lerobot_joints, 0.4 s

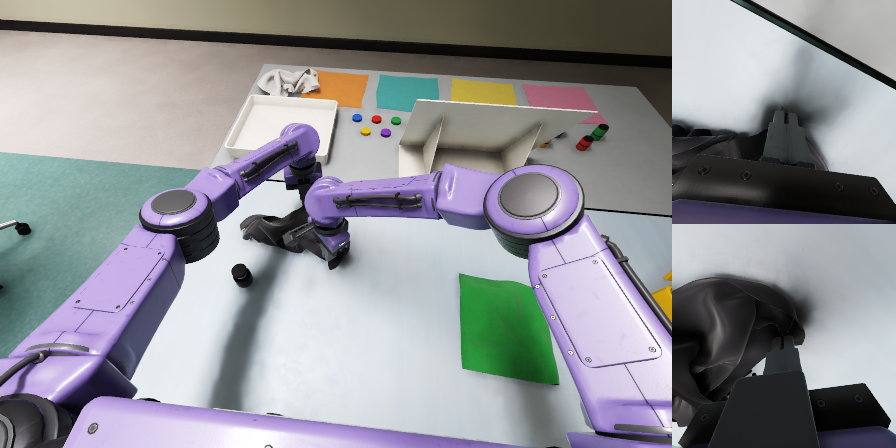R joints 96 -4 55 72 -51 -70 133, 492 61 34, 0 0 -100, -72 -69 0, 2. L joints 77 8 87 33 -67 -91 -115, 660 146 32, 1 0 -100, 22 -98 0, 3. Torso joints 717. Base. Head 6 54. Camera 125 8 682, 58 6 -81, 10 -100 0
{"right_j1.pos": 96.1, "right_j2.pos": -4.1, "right_j3.pos": 55.2, "right_j4.pos": 71.5, "right_j5.pos": -51.3, "right_j6.pos": -69.6, "right_j7.pos": 133.4, "right_grip.pos": 2, "left_j1.pos": 76.6, "left_j2.pos": 8.2, "left_j3.pos": 87.0, "left_j4.pos": 33.2, "left_j5.pos": -66.9, "left_j6.pos": -90.6, "left_j7.pos": -114.7, "left_grip.pos": 3, "t1.pos": 716.7, "forward.pos": 0.0, "left.pos": 0.0, "turn_left.pos": 0.0, "pan.pos": 5.7, "tilt.pos": 54.4}

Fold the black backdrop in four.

{"right_j1.pos": 106.9, "right_j2.pos": 3.7, "right_j3.pos": 60.2, "right_j4.pos": 82.2, "right_j5.pos": -45.5, "right_j6.pos": -77.1, "right_j7.pos": 132.1, "right_grip.pos": 2, "left_j1.pos": 84.3, "left_j2.pos": 21.2, "left_j3.pos": 89.4, "left_j4.pos": 58.2, "left_j5.pos": -61.0, "left_j6.pos": -102.8, "left_j7.pos": -99.7, "left_grip.pos": 1, "t1.pos": 716.2, "forward.pos": 0.0, "left.pos": 0.0, "turn_left.pos": 0.0, "pan.pos": 5.7, "tilt.pos": 54.5}
